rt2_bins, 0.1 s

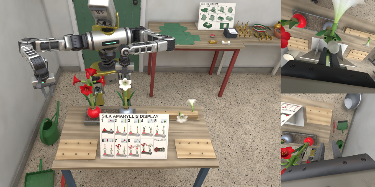R 416 -424 416, 0 0 -100, 6 -100 0, 24. L 380 23 374, 15 -3 -99, 30 95 2, 11. Base. Camera 1397 -250 1254, -68 25 -68, 32 95 3

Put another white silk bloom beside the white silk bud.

0 128 128 128 128 128 128 200 131 127 127 129 133 128 255 128 128 128
